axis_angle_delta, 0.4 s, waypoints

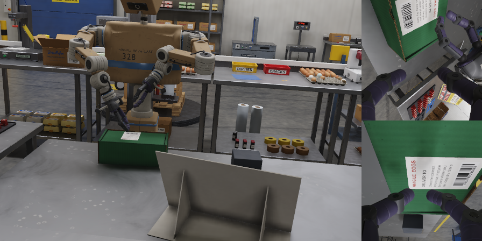R 496 -9 152, 0 50 -87, -100 0 0, 15, tips 0 -18 145, 0 14 146. L 351 6 230, 57 -51 -65, 76 0 66, 40, tips 0 29 146, 0 -28 147. Base. Camera 2075 226 693, -95 0 -30, -2 100 6

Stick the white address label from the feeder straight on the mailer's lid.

right position: -2.6 -4.3 7.2; rotation: 0.31 0.56 0.77 0.2; gripper: 4.0; thumb: 0.0 -1.1 0.1; index: 0.0 1.5 0.1
left position: -0.1 -0.1 0.1; rotation: 0.37 -0.89 0.26 0.1; gripper: 4.0; thumb: 0.0 0.0 0.0; index: 0.0 0.0 0.0
base: 0.0 0.0 0.0
